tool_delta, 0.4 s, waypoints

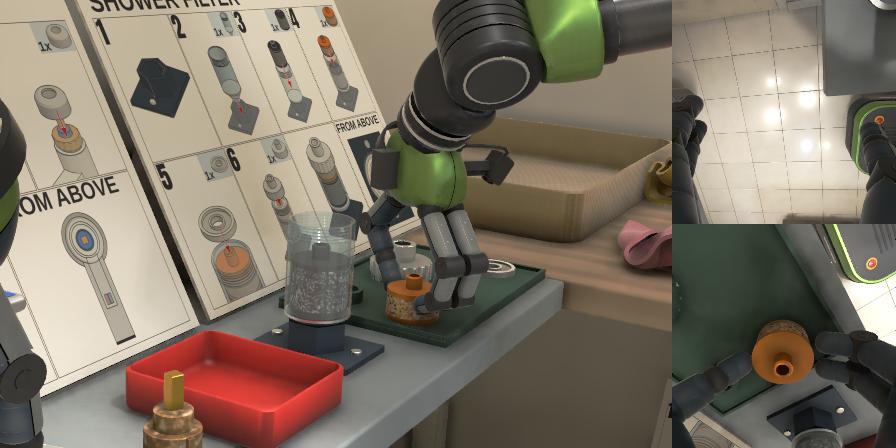R 81 299 902, 0 100 0, 51 0 -86, 46, tips 0 -32 129, 12 31 130, -12 31 130. L -159 203 348, -17 99 -1, 65 12 75, 126, tips 0 75 145, 12 -74 147, -12 -74 147. Base. Camera 1179, 1 25 97, 100 -5 0

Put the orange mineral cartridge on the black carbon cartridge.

R500500500500500500490t500504500i500496501m500493500 B500500500
